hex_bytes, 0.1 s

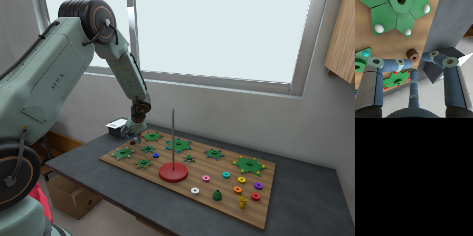R -216 434 842, -29 86 42, -49 -51 70, 29, tips 0 -12 132, 24 14 146, -24 14 146. Base. Camera 482, 0 36 93, 100 0 0

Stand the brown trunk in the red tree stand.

7FA7D184D800800800CA7800800800800800800800800800800800800
